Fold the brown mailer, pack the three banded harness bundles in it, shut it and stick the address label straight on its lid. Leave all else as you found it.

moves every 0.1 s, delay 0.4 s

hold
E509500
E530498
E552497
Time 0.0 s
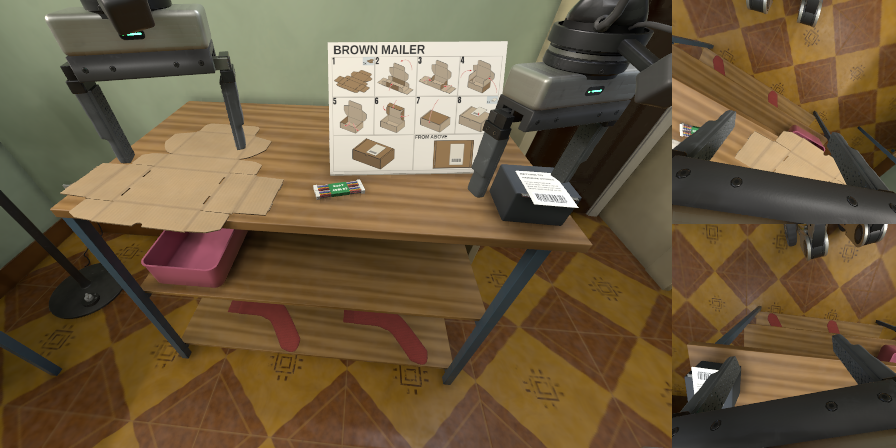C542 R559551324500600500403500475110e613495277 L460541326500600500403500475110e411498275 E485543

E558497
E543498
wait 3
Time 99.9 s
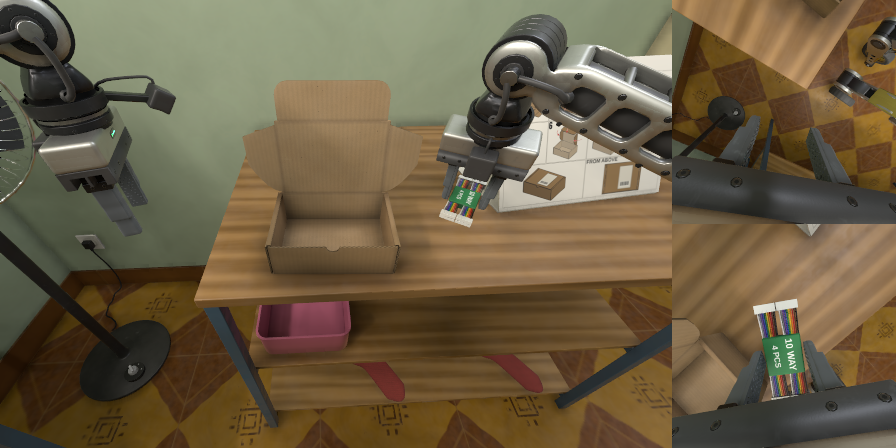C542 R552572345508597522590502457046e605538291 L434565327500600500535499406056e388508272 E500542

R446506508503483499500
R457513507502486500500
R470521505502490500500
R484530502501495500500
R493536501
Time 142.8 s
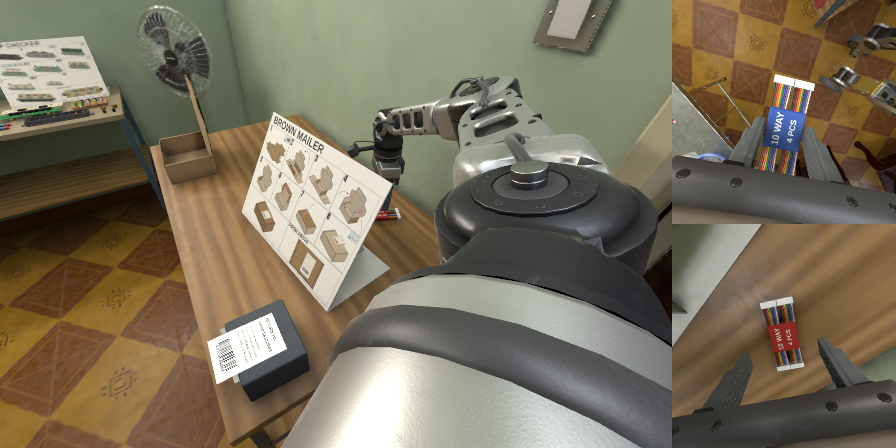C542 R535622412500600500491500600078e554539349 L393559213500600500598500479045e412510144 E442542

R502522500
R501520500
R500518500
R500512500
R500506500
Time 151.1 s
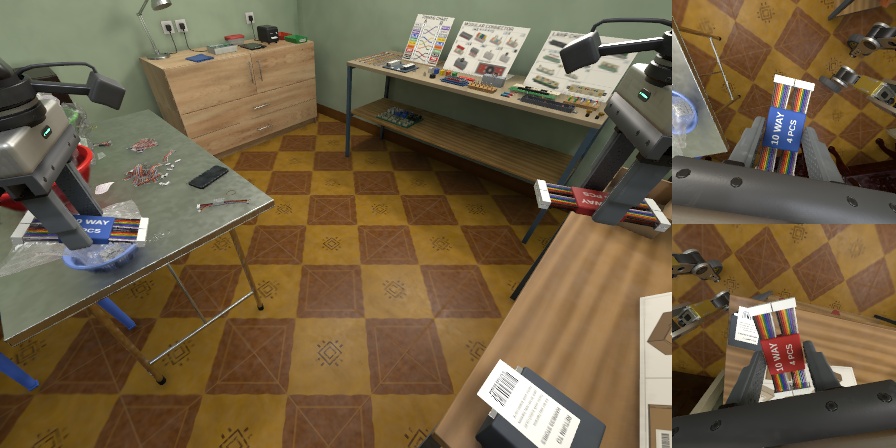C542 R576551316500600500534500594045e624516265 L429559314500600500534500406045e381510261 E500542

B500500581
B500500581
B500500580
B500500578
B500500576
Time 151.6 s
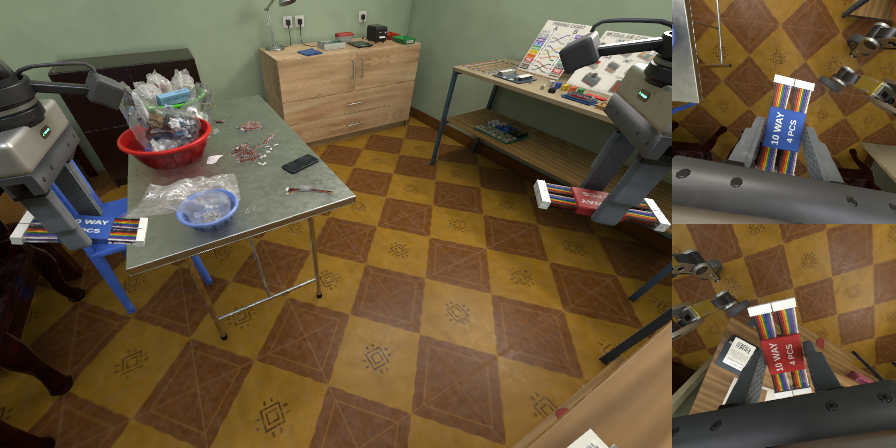C542 R576551316500600500534500594045e625516261 L429559314500600500534500406045e383510264 E500542

B500500572
B500500567
B500500562
B500500557
B500500552
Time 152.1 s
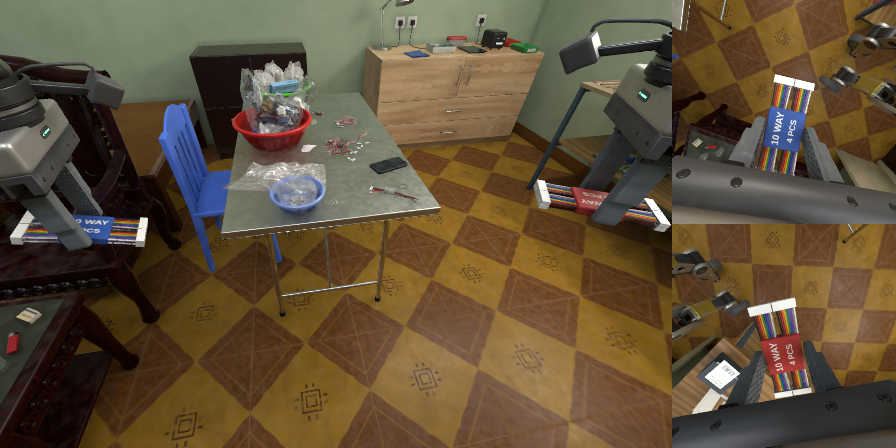C542 R576551316500600500534500594045e625516261 L429559314500600500534500406045e382510264 E500542

B500500545
B500500537
R501500500 L501500500 B500500530
B500500523
R501500499 B500500514
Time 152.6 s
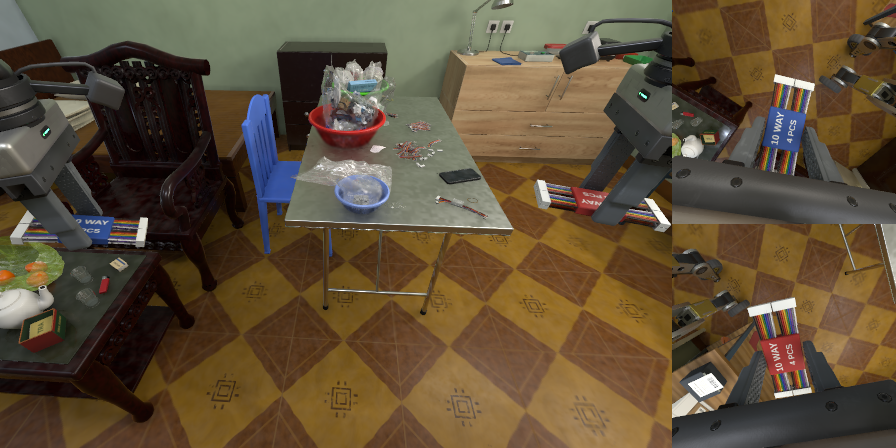C542 R576551316500600500534500594045e625516263 L429559314500600500534500406045e382510263 E500542

R501500499 L501500501 B500500506
hold
hold
hold
hold
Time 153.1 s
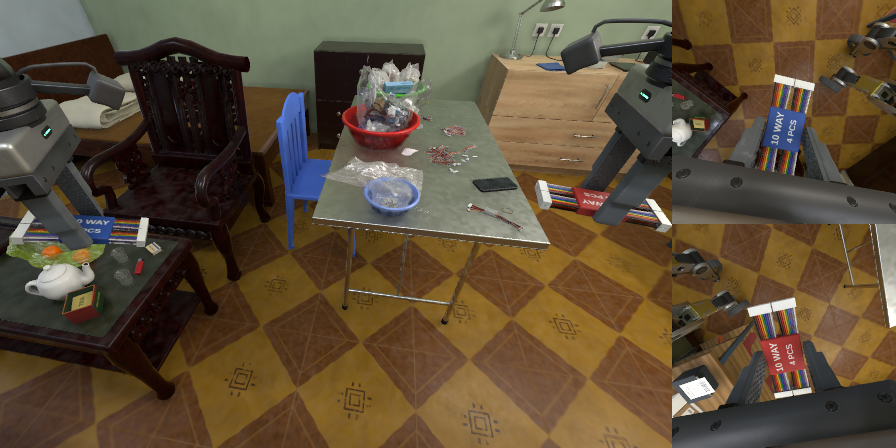C542 R577551315500600500534500594045e624516265 L429559314500600500534500406045e381510261 E500542

B501500499
B503500496
B507500490
B511500483
B516500477
L501500501 B520499471
R501500500 B523499465
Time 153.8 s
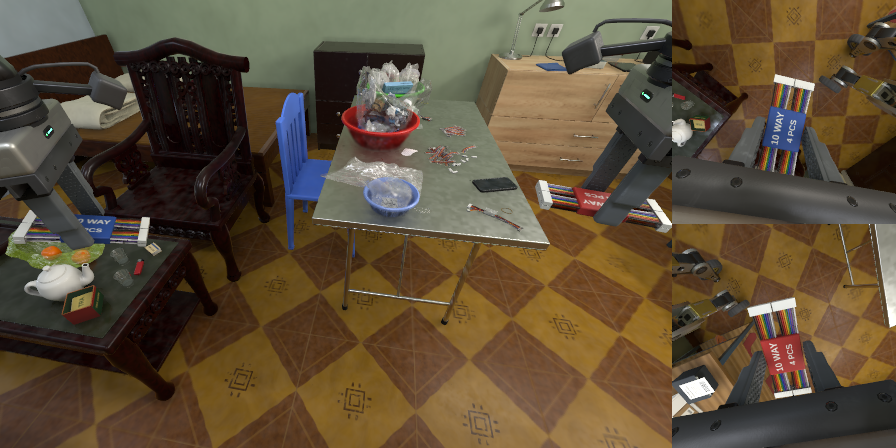C542 R577551315500600500534500594045e624516265 L429559315500600500534500406045e382510262 E500542

B527499460
B531499455
B534498450
B537498445
B540498440
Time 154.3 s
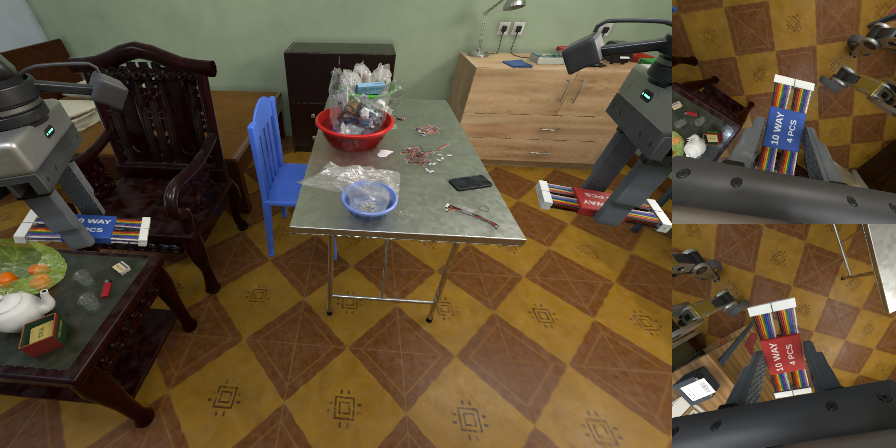C542 R577551315500600500534500594045e624516264 L430559315500600500534500406045e382510261 E500542

L501500501 B543498436
B546497432
R501501500 B548497429
B550496426
B552496423
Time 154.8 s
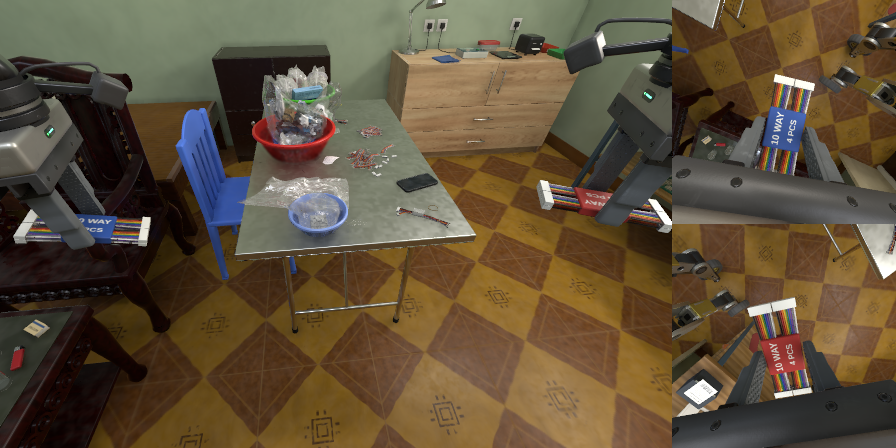C542 R577551315500600500534500594045e624516264 L430559315500600500534500406045e382510261 E500542

B553496420
B554496419
B555496418
B556496417
B557496416
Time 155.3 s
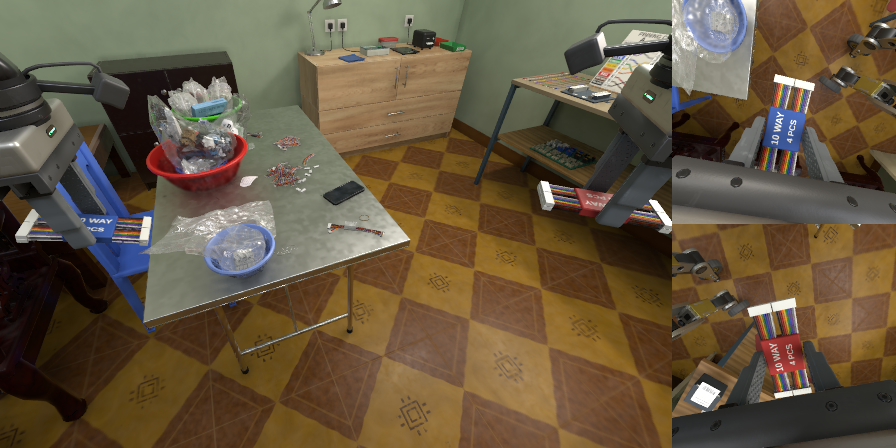C542 R577551315500600500534500594045e624516264 L430559315500600500534500406045e382510262 E500542

B557495416
B556495416
B555496418
B554496419
B553496421
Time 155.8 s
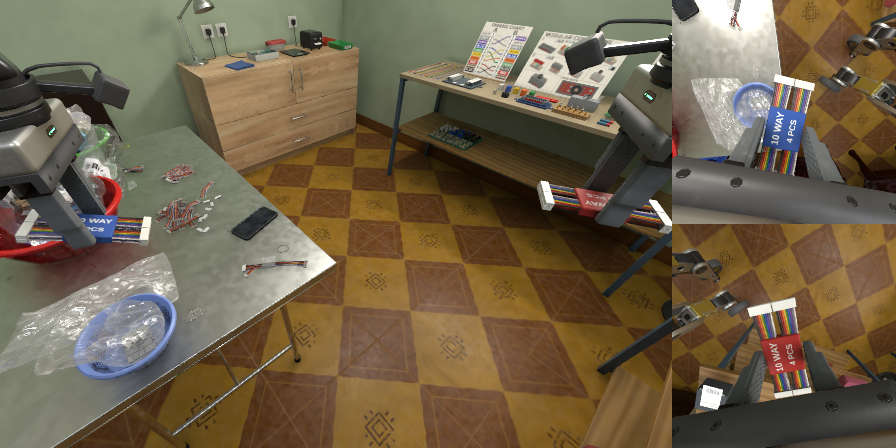C542 R577551315500600500534500594045e624516264 L430559315500600500534500406045e382510262 E500542

B552496423
B550497426
B548497429
B545497432
B543497436
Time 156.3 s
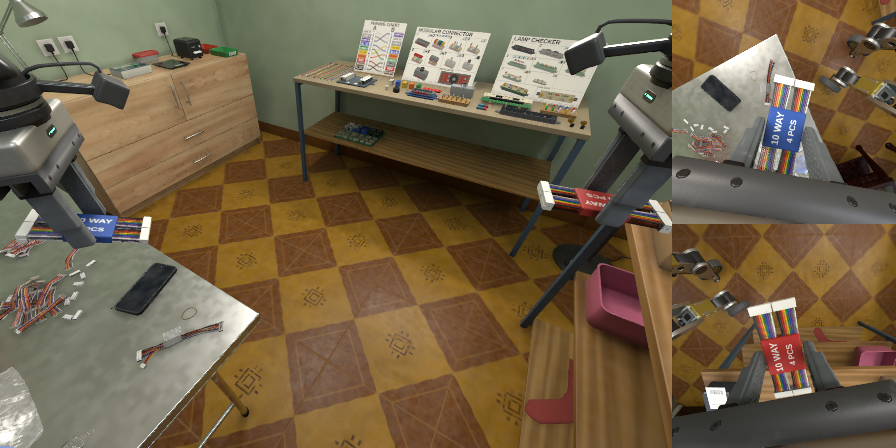C542 R577551315500600500534500594045e624516264 L430559315500600500534500406045e382510262 E500542

B540498440
B537499445
B534499450
B530499455
R500500500 L500500499 B527499460
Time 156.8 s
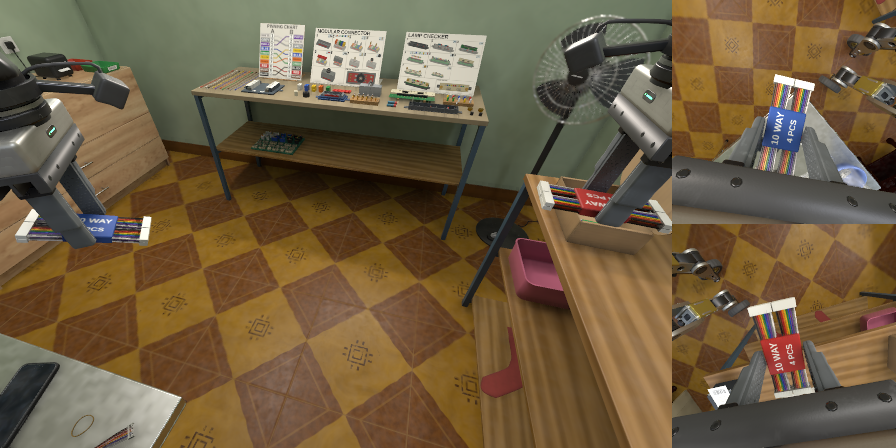C542 R577551315500600500534500594045e625516263 L430559315500600500534500406045e383510267 E500542

B523499466
R499499500 B519499472
B515500477
L499499499 B511500483
R499500500 B507500490
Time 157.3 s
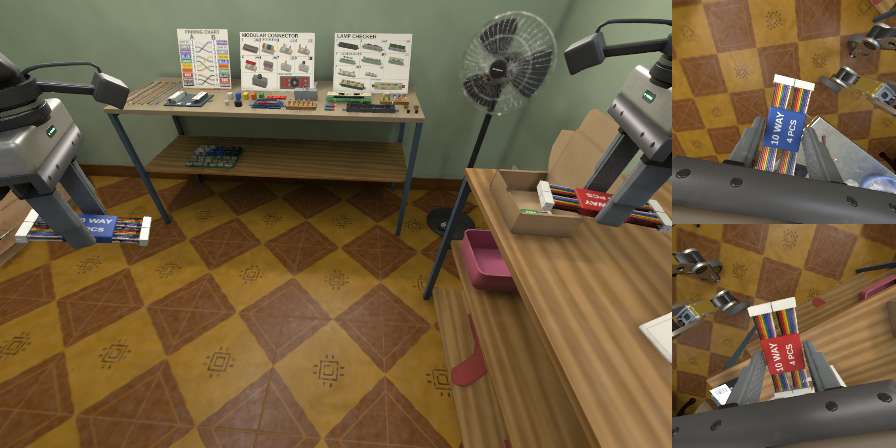C542 R577551315500600500534500594045e625516264 L430559315500600500534500406045e382510264 E500542

B503500496
hold
hold
B501500500
B505500500
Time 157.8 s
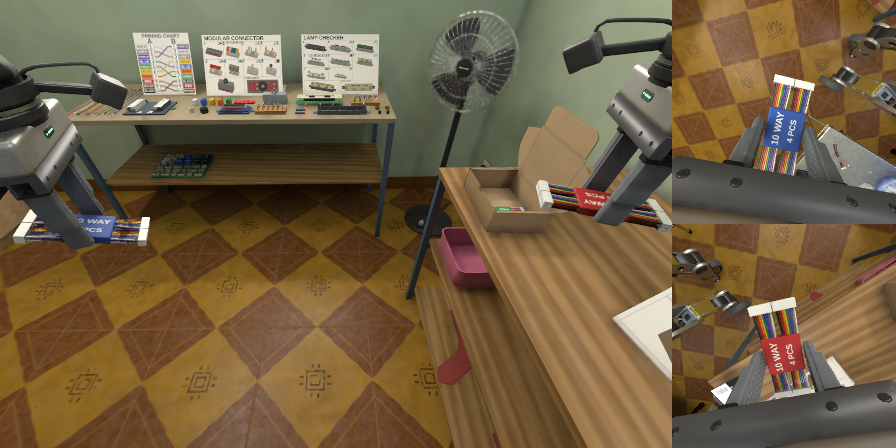C542 R577551315500600500534500594045e624516264 L429559315500600500534500406045e382510261 E500542

B511500500
B516500500
B522500500
B527500500
B533500501
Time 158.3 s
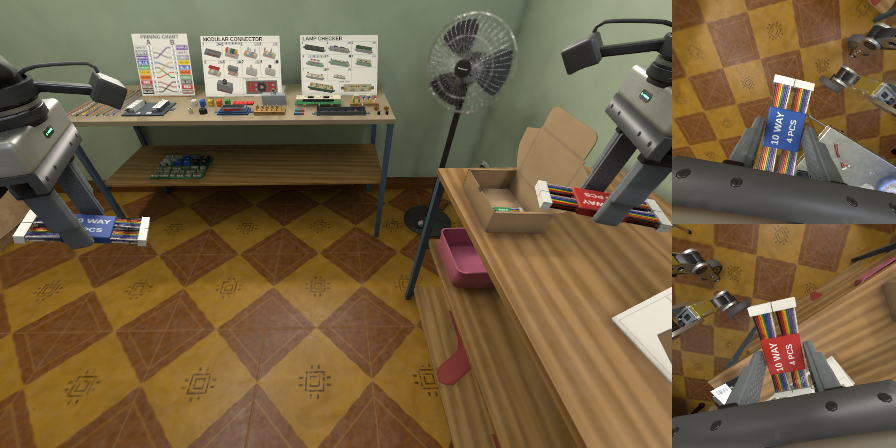C542 R577551315500600500534500594045e624516265 L429559315500600500534500406045e381510261 E500542

B537500501
B542500501
B546500500
B551500500
B555500501
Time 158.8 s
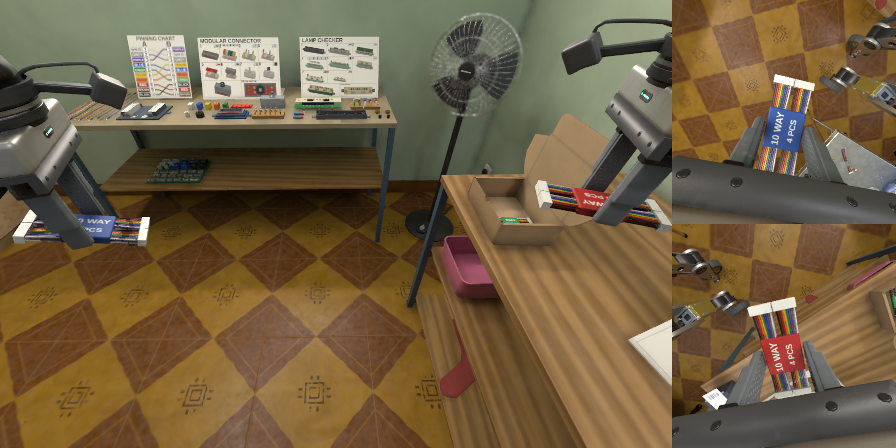C542 R577551315500600500534500594045e624516265 L429559315500600500534500406045e381510261 E500542

B558500501
B561500501
B564500501
B567500501
B569500501
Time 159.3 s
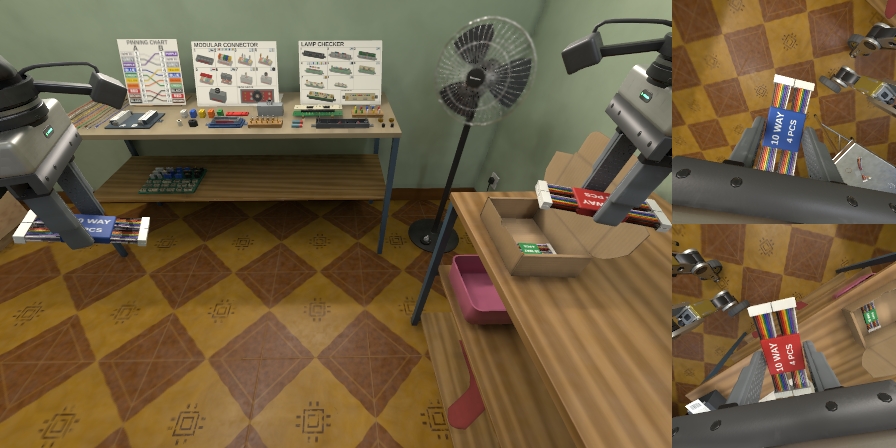C542 R577551315500600500534500594045e624516265 L429559315500600500534500406045e381510261 E500542

B570500501
B571500501
B573500502
B573500502
B572500501
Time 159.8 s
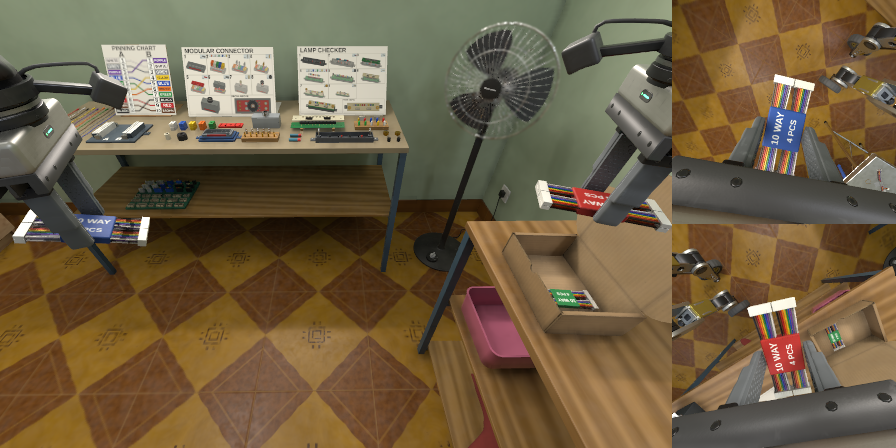C542 R577551315500600500534500594045e624516269 L429559315500600500534500406045e382510265 E500542

B572500501
B571501501
B569501501
B567500501
B565500501
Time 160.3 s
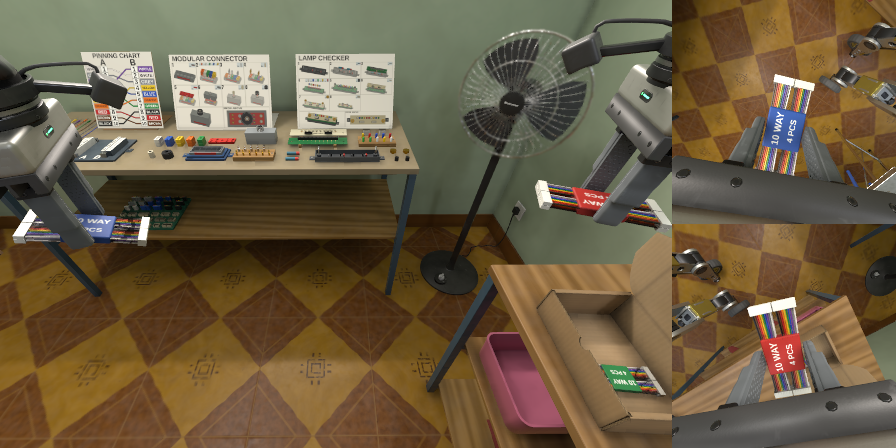C542 R577551315500600500534500594045e624516264 L429559315500600500534500406045e382510261 E500542

B563500501
B560500501
B556500501
B552500501
B548500501
